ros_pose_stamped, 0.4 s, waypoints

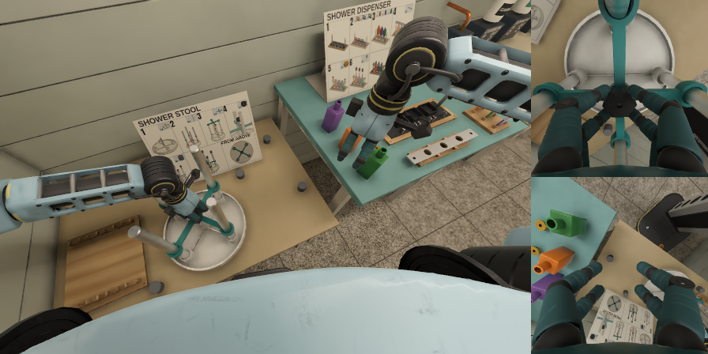R 368 -260 377, 0 0 -100, -74 67 0, 44, tips 18 -30 131, 19 30 131, -19 30 131, -19 -30 131. L 361 178 165, 0 0 -100, -53 -85 0, 21, tips 19 18 130, 19 -19 131, -19 -18 131, -19 19 131. Base. Camera 119 -11 749, 49 -8 -87, -15 -99 0
right_pose: {position: {x: 0.3685, y: -0.2596, z: 0.3769}, orientation: {x: 0.407, y: -0.913, z: 0.000, w: 0.001}}
right_gripper: {position: 0.0443}
right_thumb: {thumb_x: 0.0184, thumb_y: -0.0301, thumb_z: 0.1311}
right_index: {index_x: 0.0186, index_y: 0.0304, index_z: 0.1309}
right_middle: {middle_x: -0.0186, middle_y: 0.0301, middle_z: 0.1309}
right_ring: {ring_x: -0.0186, ring_y: -0.0305, ring_z: 0.1309}
left_pose: {position: {x: 0.3606, y: 0.1778, z: 0.1653}, orientation: {x: 0.961, y: -0.276, z: -0.001, w: 0.000}}
left_gripper: {position: 0.0212}
left_thumb: {thumb_x: 0.0191, thumb_y: 0.0181, thumb_z: 0.1302}
left_index: {index_x: 0.0186, index_y: -0.0193, index_z: 0.1311}
left_middle: {middle_x: -0.0186, middle_y: -0.0179, middle_z: 0.1307}
left_ring: {ring_x: -0.0186, ring_y: 0.0190, ring_z: 0.1310}
base: {forward: 0.0000, left: 0.0000, turn_left: 0.000}

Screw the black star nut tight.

right_pose: {position: {x: 0.3694, y: -0.2589, z: 0.3769}, orientation: {x: 0.414, y: -0.910, z: -0.005, w: 0.002}}
right_gripper: {position: 0.0438}
right_thumb: {thumb_x: 0.0181, thumb_y: -0.0309, thumb_z: 0.1313}
right_index: {index_x: 0.0186, index_y: 0.0299, index_z: 0.1307}
right_middle: {middle_x: -0.0186, middle_y: 0.0307, middle_z: 0.1311}
right_ring: {ring_x: -0.0186, ring_y: -0.0301, ring_z: 0.1309}
left_pose: {position: {x: 0.3611, y: 0.1775, z: 0.1667}, orientation: {x: 0.813, y: -0.582, z: -0.002, w: 0.000}}
left_gripper: {position: 0.0066}
left_thumb: {thumb_x: 0.0188, thumb_y: 0.0057, thumb_z: 0.1260}
left_index: {index_x: 0.0186, index_y: 0.0054, index_z: 0.1205}
left_middle: {middle_x: -0.0186, middle_y: 0.0036, middle_z: 0.1206}
left_ring: {ring_x: -0.0186, ring_y: -0.0038, ring_z: 0.1213}
